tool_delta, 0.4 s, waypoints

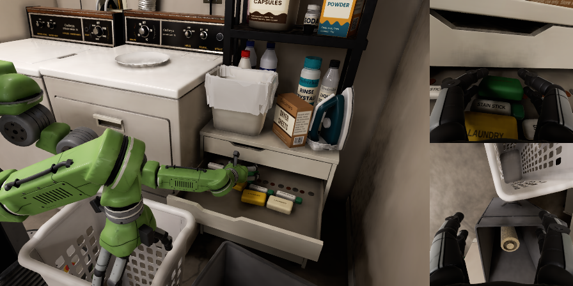R -139 476 328, 0 100 0, 52 0 85, 126, tips 18 -74 147, 18 74 147, -18 74 147, -18 -74 147. L 148 658 925, 47 33 82, 88 -8 -47, 50, tips 18 36 146, 18 -30 145, -18 -51 147, -18 50 147. Camera 1249, 1 51 86, 100 -3 0

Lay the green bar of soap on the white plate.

R500500500 L503500497500500500518t500506500i500488501m500512500r500489500
